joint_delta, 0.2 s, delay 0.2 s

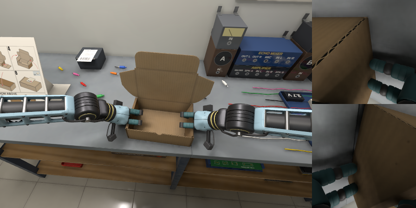R joints 96 57 -120 125 -127 32 170, 458 -95 22, 42 49 -76, -21 87 44, 20, tips 19 -17 107, 19 19 108, -19 14 106, -19 -17 106. L joints 92 60 -116 121 -114 30 152, 462 109 15, 37 -51 -77, 26 86 -45, 15, tips 19 15 108, 19 -17 107, -19 -13 108, -19 14 107. Torso joints 639. Base. Head 4 50. Camera 127 5 515, 64 4 -76, 7 -100 0

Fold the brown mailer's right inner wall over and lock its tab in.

R449500526482481494485484t500501498i500492495m500496497r500507497 L478503501497438481530498t500500499i500501500m500501499r500500500 T498 B500500500
